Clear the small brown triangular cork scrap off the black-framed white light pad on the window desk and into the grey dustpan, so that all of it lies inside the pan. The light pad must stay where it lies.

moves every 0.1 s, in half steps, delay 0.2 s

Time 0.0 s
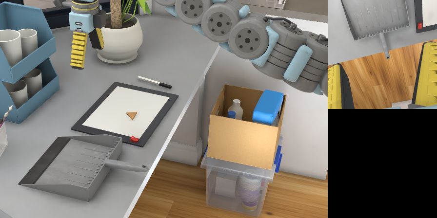C532 R455659563500600500531500595092e506602541

hold
R504508509502502502500
R511522525503506505488e507532495
R519542543503510505500e514546503
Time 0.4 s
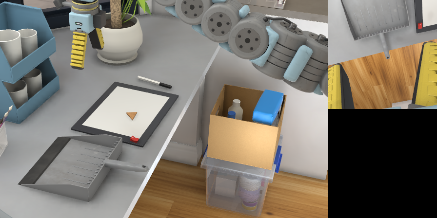C532 R455659564500600500531500595092e506602541

R524554560507514508483
R530564570508516510500
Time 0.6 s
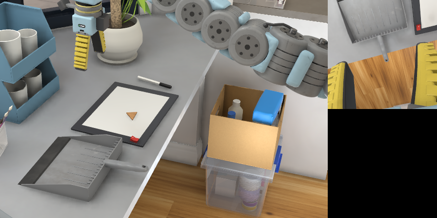C532 R456662567498600501534500594080e507605541

R532566570508516510481e532556511
R529566572510518510500
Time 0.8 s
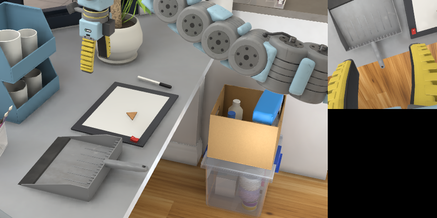C532 R459669575495600504539499592067e509612542

R524566567510518512481
R521554556508514510500
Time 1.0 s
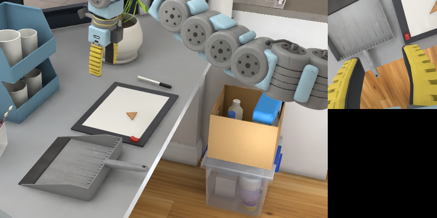C532 R462676583491599507545498589053e512618544

R514530532505508505500
R503514515503504505500
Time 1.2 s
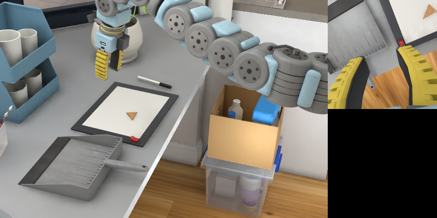C532 R466683590488599510551497586039e516624546

R504514511503502503500
R505514513502504502500
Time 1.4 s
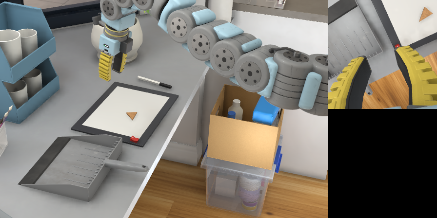C532 R466686593486598512553497585039e518627548

R505514513502504502500
R505514513
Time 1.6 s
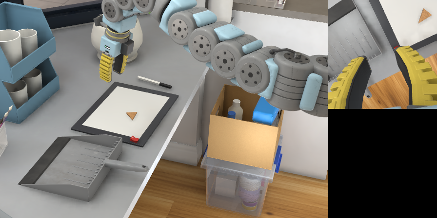C532 R467687594486598513554497584039e518628548

R505514513502504502500
R504510517503506503500
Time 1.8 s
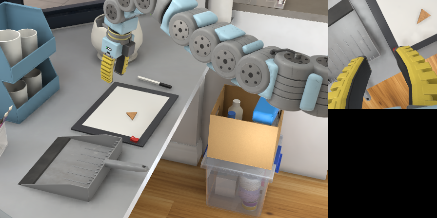C532 R467689596485598513555497583039e519628548

R505510515503504503500
R505516515502502502485
